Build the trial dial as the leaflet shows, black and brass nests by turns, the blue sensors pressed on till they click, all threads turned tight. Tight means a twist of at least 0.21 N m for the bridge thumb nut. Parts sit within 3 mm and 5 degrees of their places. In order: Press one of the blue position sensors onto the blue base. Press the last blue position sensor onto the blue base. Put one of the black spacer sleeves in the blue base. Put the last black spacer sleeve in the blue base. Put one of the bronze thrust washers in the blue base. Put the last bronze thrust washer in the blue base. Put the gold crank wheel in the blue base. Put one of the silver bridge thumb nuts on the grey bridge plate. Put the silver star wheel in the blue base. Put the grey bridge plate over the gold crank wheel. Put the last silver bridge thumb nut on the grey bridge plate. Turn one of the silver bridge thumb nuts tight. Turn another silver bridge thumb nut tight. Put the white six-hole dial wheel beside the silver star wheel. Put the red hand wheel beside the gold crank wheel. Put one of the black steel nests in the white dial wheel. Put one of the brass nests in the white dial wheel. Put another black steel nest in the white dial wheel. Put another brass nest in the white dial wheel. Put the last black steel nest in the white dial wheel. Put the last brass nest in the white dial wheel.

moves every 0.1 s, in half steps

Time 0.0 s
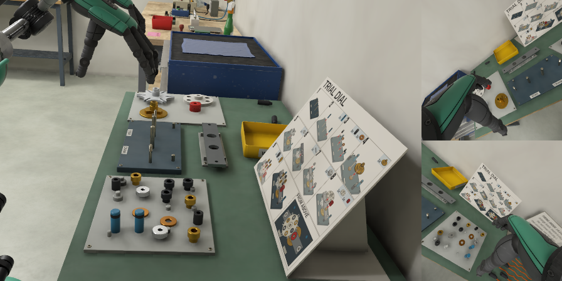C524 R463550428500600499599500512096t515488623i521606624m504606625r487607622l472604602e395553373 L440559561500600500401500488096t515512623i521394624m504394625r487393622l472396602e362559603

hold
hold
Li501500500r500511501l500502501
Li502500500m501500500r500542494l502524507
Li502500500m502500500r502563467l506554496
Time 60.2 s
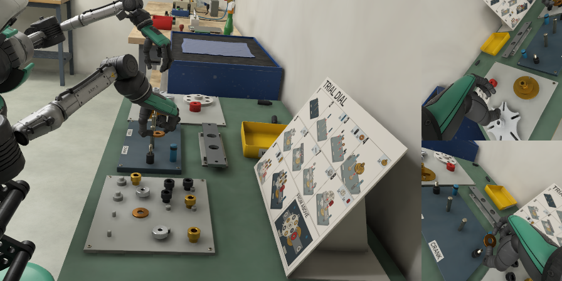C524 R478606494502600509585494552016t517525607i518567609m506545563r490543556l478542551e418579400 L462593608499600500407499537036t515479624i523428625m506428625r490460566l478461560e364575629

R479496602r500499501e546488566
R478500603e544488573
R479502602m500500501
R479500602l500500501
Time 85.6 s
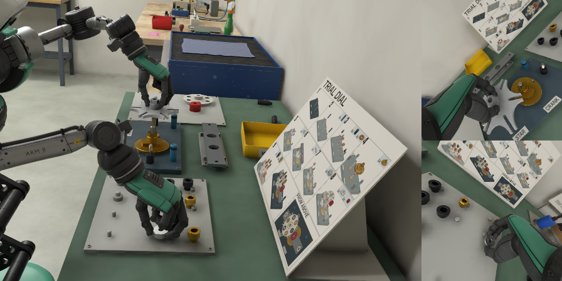C524 R487622416500600500600500500021t515529624i525566625m506565625r490543556l478541551e386583378 L470600533500600500401500515019t515471624i524438626m507436625r490458556l478459551e400562609

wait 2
L499500498
Rt504522493i497487496 L499504498497500500500
L499512498
L500514500
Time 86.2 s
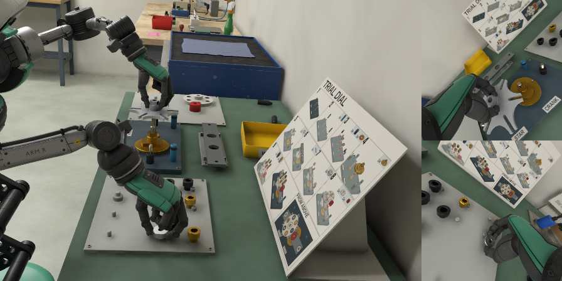C524 R487622416500600501600500500021t516529624i523566625m505565625r490543556l478541551e386583378 L470601533500600499401500515019t515471624i524438626m507436625r490458556l478459551e400562609

Rt502515495i499490497m501493497 L497510500
Rt501515496 L497502500
hold
hold
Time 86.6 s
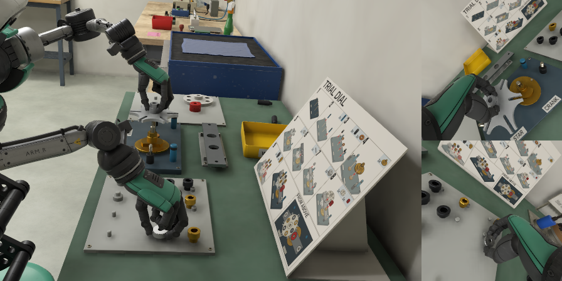C524 R487622416500600501600500500022t516528624i524566625m507565625r490543556l478541551e386583378 L470603533500600499401501514019t515471624i524438626m507436625r490458556l478459551e400563610

Rt502517495 L498520501t504476492r500499499
Rt502520494i498489497m499492497 L498542501
Rt501516495i498491498m499494498 L500550500e503516503
Rt502517495i498490498m500493498 L499542498e501508502
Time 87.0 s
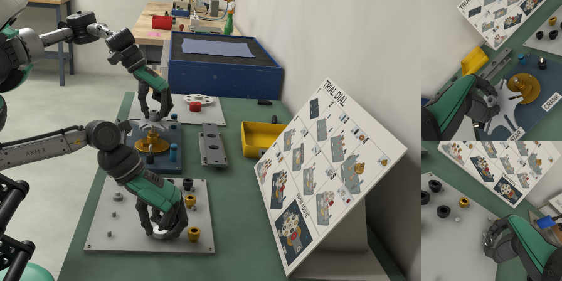C524 R487622416500600500600500500022t515528624i524566625m506565625r490543556l478541551e386583378 L470610533500600499401500515019t517471624i524438626m507436625r490457556l478459551e400566610

Rt502516496 L497524500
Ri499490497
hold
hold
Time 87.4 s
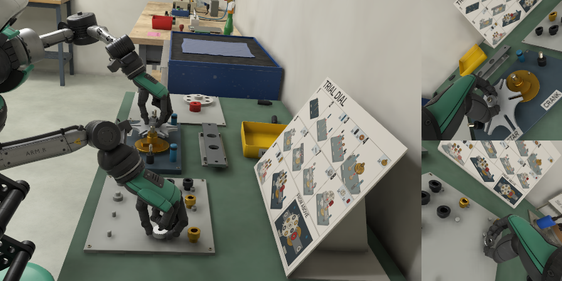C524 R487622416500600500600500500022t515528624i524566625m506565625r490543556l478541551e386583378 L470614533500600499401500515019t517471624i524437626m507436625r490457556l478459551e400566610

L499498498500504500500
L499500498500508500500
L497502500
L497504500
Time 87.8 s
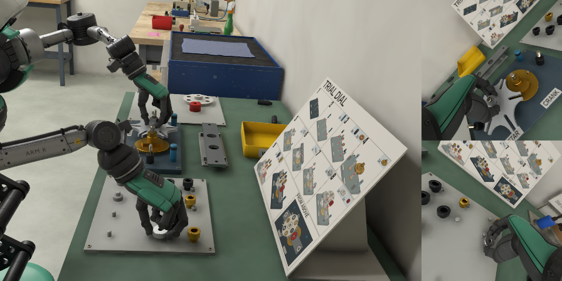C524 R487622416500600500600500500022t515528624i524566625m506565625r490543556l478541551e386583378 L470614533500600499402500518019t517471624i524437626m507436625r490457556l478459551e400567611

Rt502519494i498489497m499492497 L497506500
Rt501516495i499490497m500493497 L499508498t501477492m499511496
Rm500493497
L497504500
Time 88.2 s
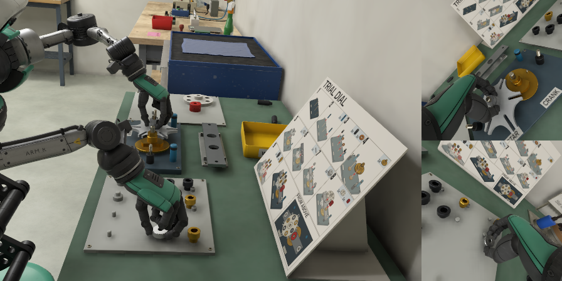C524 R487622416500600500600500500022t515528624i524566625m506565625r490543556l478541551e386583378 L470615533501600499402501518019t516471624i524438626m506436625r490457556l478459551e400567611

Rt502518494i498489497m500492497
Rt502521493i498488496m500491496
Rt503523492i498487496m499490496
hold
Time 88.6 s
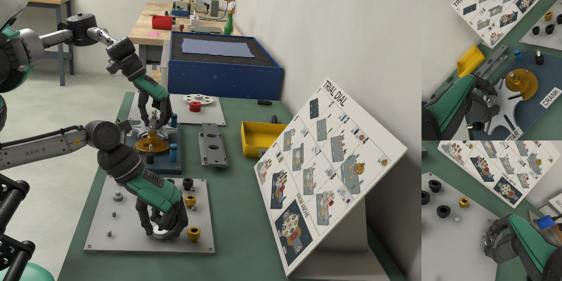C524 R487622416500600500600500500021t515529624i524566625m506565625r490543556l478541551e386583378 L470615533501600499402501518019t516471624i524438626m506436625r490457556l478459551e400567611

hold
hold
hold
hold
L497498500500502500500
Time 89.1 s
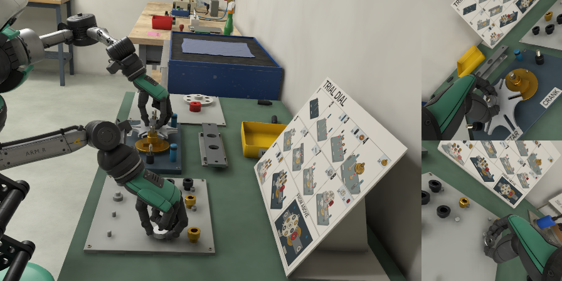C524 R487622416500600501600500500021t515529624i524566625m505565625r490543556l478541551e386583378 L470615533501600499402501518019t516471624i524437626m506436625r490457556l478459551e400567611

L497494500
L497494500
hold
L500500500
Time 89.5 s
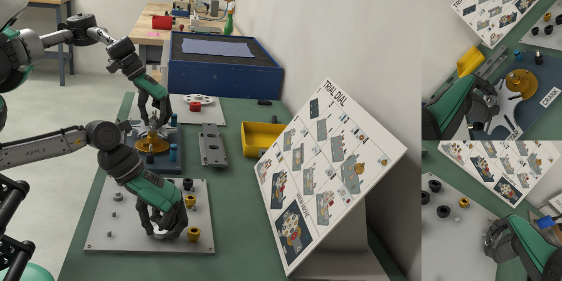C524 R487622416500600501600500500021t515529624i524566625m505565625r490543556l478541551e386583378 L470615533501600499402501519019t516471624i524438626m506436625r490457556l478459551e400567611

Rt502519494i498488496m501491496 L500506500
Rt501515496i498490498m501493498 L498506501
hold
Ri498490497
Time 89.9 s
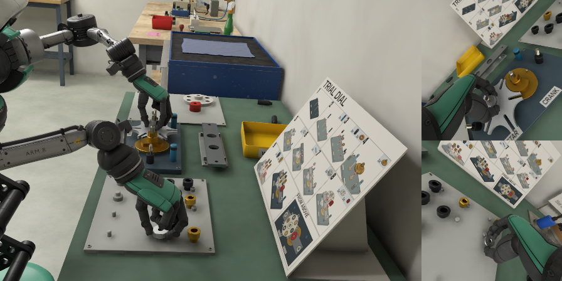C524 R487622416500600501600500500022t515528624i524566626m507565625r490543556l478541551e386583378 L470616533501600499402501519019t516471624i524437626m506436626r490457556l478459551e400568611

Rt502518494i498489496m500492496
Rt502516495i499490497m500493497 L499500498t501482494i498510496m500508497
L499504498t500494499i499504499m500503499
L498506501t500501500i500499500m500499500
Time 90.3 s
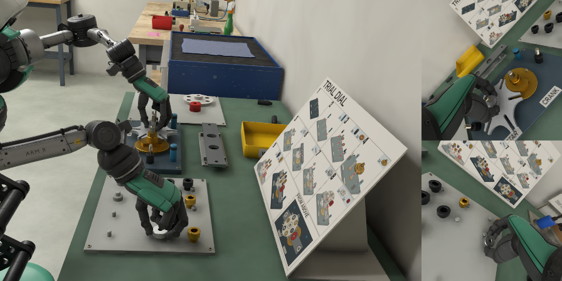C524 R487622416500600500600500500022t515528624i524566625m507565625r490543556l478541551e386583378 L470617533501600499402501519021t516472624i524437626m506435626r490457556l478459551e400568611

Rt502518495i498489497m499492497 L498504501t500501500i500499500m500499500
Rt503521493i498488496m499491496 Lt500501500i500498500m500498500
Rt503518495i498489497m500492497 Lt500502500i500498500m500498500
Rt502516496i499490498m500493498 L500496500t500505500i500493500m500495500r500501501l500501501
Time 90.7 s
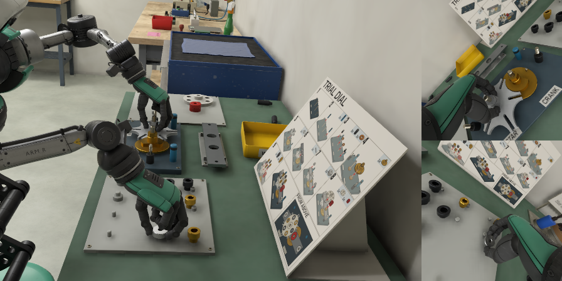C524 R487622416500600501600500500022t515528624i524566625m506565625r490543556l478541551e386583378 L470617533501600499402501519026t516474624i524434626m506433626r490457556l478459551e400568611

L499478498r500501502l501502503
Rt502518494i498489496m500492497 L502458499t499501500i499498500m500499500r500500505l501502505
Rt502521493i498488496m500491496 L513442500500498500500t499504500i499496500m500496500r500501504
Rt503523492i498487495m500490495 L529436497501496502500t499510500i500491500m500490500r500502506e514470479
